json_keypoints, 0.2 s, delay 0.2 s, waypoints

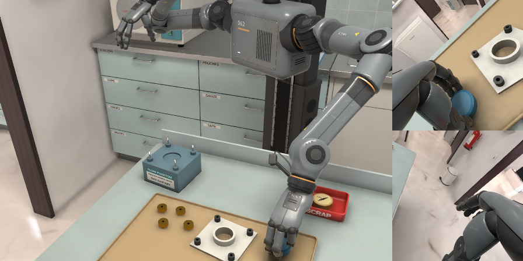R 477 -225 1187, 1 0 -100, 100 0 1, 96, tips 17 -13 122, 29 106 123, 6 107 125, -18 107 121. L 589 544 889, -1 -1 -100, -95 -32 1, 46, tips 17 -13 123, 26 -77 125, 6 -76 124, -13 -40 60. Base. Camera 1141 962 1570, -53 -70 -49, -78 62 -3
{"right": {"points": [476.5, -224.3, 1307.2, 419.3, -224.5, 1186.8, 535.3, -224.5, 1187.6], "thumb": [16.9, -12.6, 122.0], "index": [29.1, 106.0, 123.5], "middle": [5.6, 106.9, 124.6], "ring": [-18.0, 106.8, 121.1]}, "left": {"points": [589.6, 545.1, 1008.9, 557.4, 533.5, 889.2, 620.3, 555.0, 888.6], "thumb": [16.9, -13.1, 123.5], "index": [26.2, -76.6, 124.6], "middle": [5.6, -75.6, 124.5], "ring": [-13.3, -40.3, 59.6]}, "base": [0.0, 0.0, 0.000]}

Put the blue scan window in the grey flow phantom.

{"right": {"points": [477.7, -224.0, 1307.1, 419.7, -224.0, 1187.1, 535.7, -224.0, 1187.1], "thumb": [16.8, -12.6, 122.0]}, "left": {"points": [589.2, 536.7, 1031.7, 563.9, 526.9, 911.9, 613.1, 544.3, 911.4], "thumb": [17.8, -26.8, 121.8], "index": [25.3, -69.3, 123.6], "middle": [5.6, -68.8, 122.5], "ring": [-13.2, -40.8, 58.6]}, "base": [0.1, 0.0, 0.000]}
